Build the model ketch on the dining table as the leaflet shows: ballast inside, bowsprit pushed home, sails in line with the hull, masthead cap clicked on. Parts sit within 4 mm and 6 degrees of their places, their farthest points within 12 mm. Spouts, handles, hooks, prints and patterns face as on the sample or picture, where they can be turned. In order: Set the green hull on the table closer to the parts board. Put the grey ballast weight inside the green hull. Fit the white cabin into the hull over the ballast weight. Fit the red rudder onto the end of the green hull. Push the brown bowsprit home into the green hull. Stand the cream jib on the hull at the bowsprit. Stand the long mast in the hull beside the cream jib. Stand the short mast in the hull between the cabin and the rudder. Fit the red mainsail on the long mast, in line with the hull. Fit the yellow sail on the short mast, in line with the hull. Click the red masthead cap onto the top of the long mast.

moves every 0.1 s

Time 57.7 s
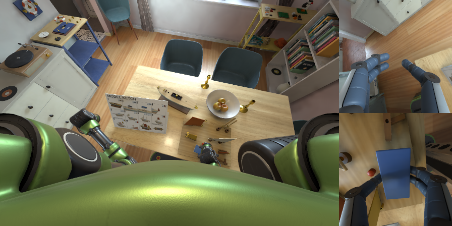C566 R560725273500600500457500410047t500468645i512533647m488533647e562627183 L360682308431572491552558563027t500522646i512479647m488479647e448654243 E500566

R510454517502505496500
R515450527503507494500
R518448535503509493500
R518449543504509493500
R517450547505509494500
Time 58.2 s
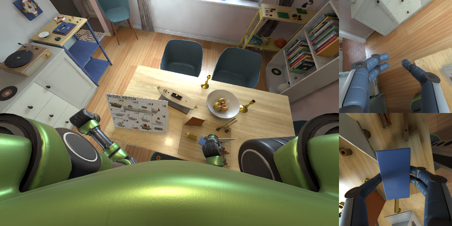C566 R566705286509600504448508415047t500468645i512533647m488533647e558629184 L360682308431572491552558563027t500522646i512479647m488479647e448654244 E500566

R513453551506507496500
R510455554507506497500
R505459557507505497500
R500462560506504498500
R493467562505503499500
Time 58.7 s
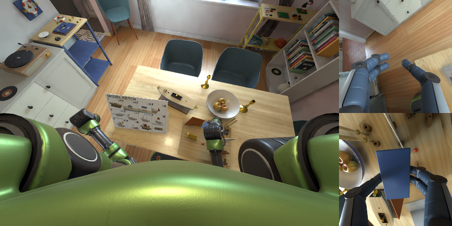C566 R569688309513598512442518420047t500468645i512533647m488533647e556641200 L360682308431572491552558563027t500522646i512479647m488479647e448654243 E500566

R487473564504502500500
R480481564502500501500
R474488564501499502500
R469496562499499503500
R465502560498498503500
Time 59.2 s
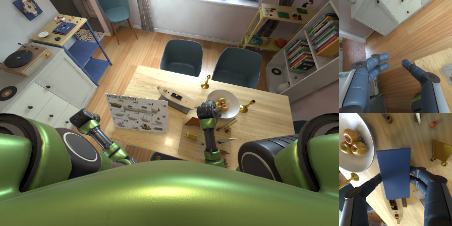C566 R560682335511598513442518421047t500468645i512533647m488532647e557652228 L360682308431572491552558563027t500522646i512479647m488479647e448654243 E500566

R461508558497498503500
R459511556496497503500
R457514554496497503500
R456515553496497504500
R455516552495497504500m500488497
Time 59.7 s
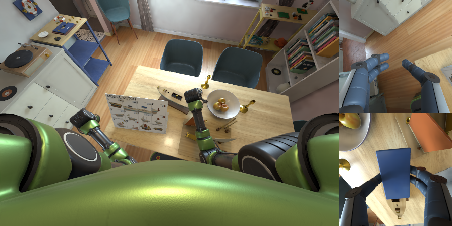C566 R544687357507599508444510418047t500468645i512533647m488532647e553654255 L362682308431572491552558563027t500522646i512479647m488479647e450654243 E500566

R455517551495497504500
R454518550495497503500
R454519549496497503500
R455520546497496503500
R458520541497496504500
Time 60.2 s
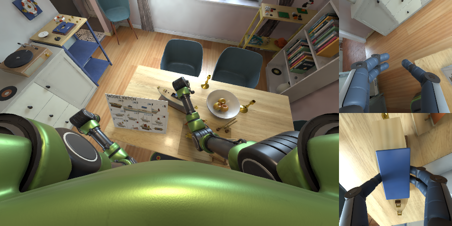C566 R526696378503600501448502415047t500468645i512532647m488532647e544648279 L362682308431572491552558563027t500522646i512479647m488479647e450654242 E500566

R465522532498497504500
R473523524498498503500
R483521515
R491517508
hold
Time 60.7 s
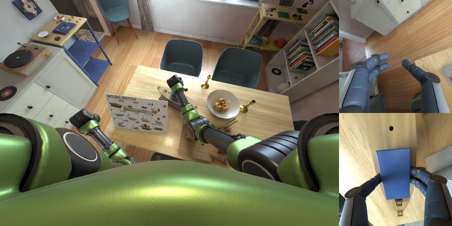C566 R514706385500600498449498414047t500468645i512532647m488532647e536643290 L360683307431572491552558563027t500522646i512479647m488479647e448655241 E500566

R500505500
R500501499501500501500
hold
hold
R501499499
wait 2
R502499498
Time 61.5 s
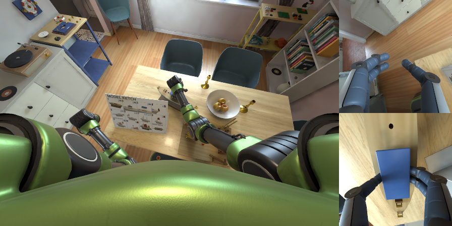C566 R516705386499600499450498414047t500468645i512532647m488532647e539642291 L362682308431572491552558563027t500522646i512479647m488479647e450654242 E500566

hold
hold
hold
hold
R501500499499500500500
R501502500499499499500
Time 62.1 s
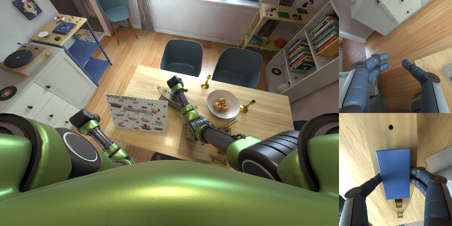C566 R517705386499600498450498414047t500468645i512532647m488532647e539642291 L362682308431572491552558563027t500522646i512479647m488479647e450654242 E500566

R501503500498499499500
R500504500
R500504500499500499500
R500505499
R501505499
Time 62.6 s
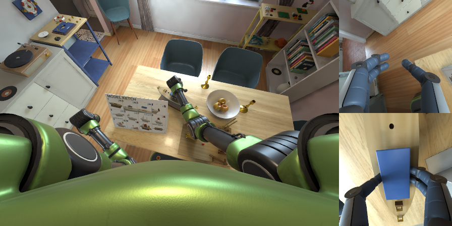C566 R516707386501600496450497413047t500468645i512532647m488532646e538641293 L362682308431572491552558563027t500522646i512479647m488479647e450654242 E500566

R501505499
hold
hold
R501499499
hold
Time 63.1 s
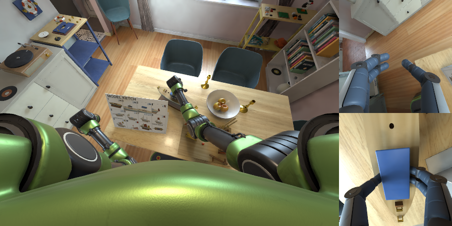C566 R515708387501600496450497413047t500467645i512532646m488532646e536641294 L360682308431572491552558563027t500522646i512479647m488479647e449654243 E500566

hold
hold
hold
hold
R500498498501500500500
R500497497
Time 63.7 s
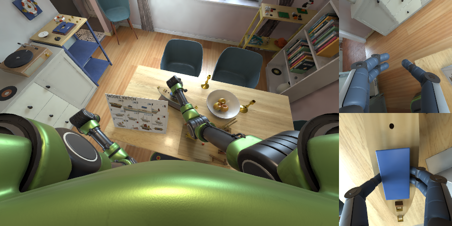C566 R516707387501600497450497413047t500467645i512532646m488532646e538641293 L362682308431572491552558563027t500522646i512479647m488479647e450654242 E500566

R500497497502500500500
R500498497503500499500
Rt500513498i500488497
hold
hold
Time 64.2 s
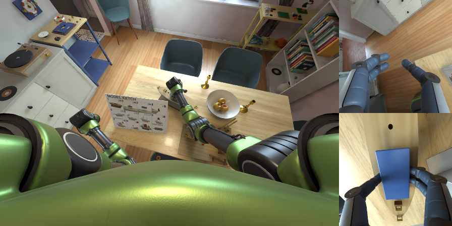C566 R516707386502600499450500413047t500467645i512532646m488532646e538642291 L362682308431572491552558563027t500522646i512479647m488479647e450654242 E500566

hold
R501499500499500500500
R501498501
hold
hold
hold
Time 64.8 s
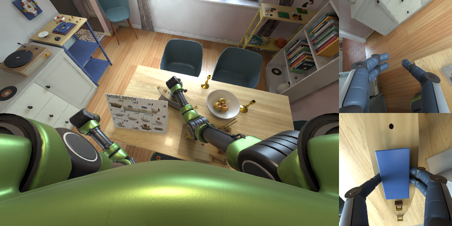C566 R516707386502600498450499413047t500467645i512532646m488532646e538641292 L362682308431572491552558563027t500522646i512479647m488479647e450654242 E500566

hold
R501501499
R501503498500500501500
R501504498
R501505498
hold
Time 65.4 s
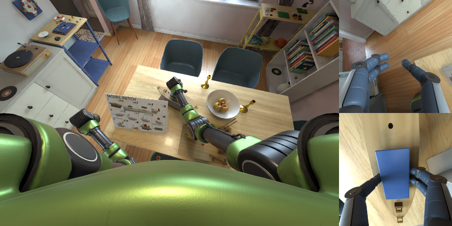C566 R516708386501600498450499413047t500467645i512532646m488532646e538642292 L362682308431572491552558563027t500522646i512479647m488479647e450654242 E500566

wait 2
Rt500510498i500492498m500492499
Rt500503500i500497500m500497500
Rt500499500i500501500m500501500
Rt500498500i500502500m500502500
Rt500497500i500503500m500503500
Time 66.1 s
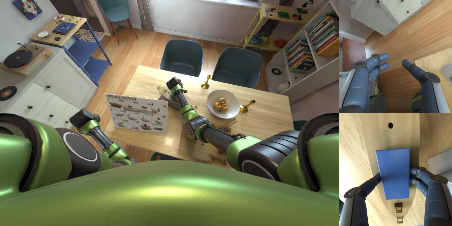C566 R516709386501600498450499413052t500465646i512534646m488534646e538642292 L362682308431572491552558563027t500522646i512479647m488479647e450654242 E500566

Rt500496500i500504500m500504500
Rt500494500i500506500m500506500
hold
Rt500497500
hold
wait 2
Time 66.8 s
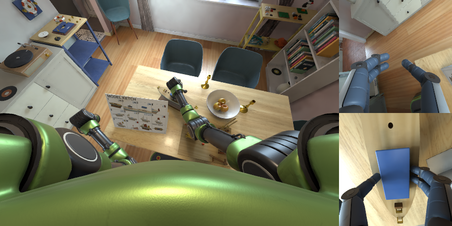C566 R516709386501600498450499413063t500459646i512540646m488539646e538642292 L362682308431572491552558563027t500522646i512479647m488479647e450654242 E500566

R500493500 L508501503500502499500t500497499i500502499m500502499
R500485500 L516502508501505499500t500491497i500507498m500507498
R500476500 L529504515501509497500t500496499i500503499m500503499
R501471499t500504500i500496500m500496500 L540505521500513496500t500491497i500507498m500507498
R505467499501501501500t500505500i500495500m500495500 L552506526499516495500t500503501i500498501m500498501
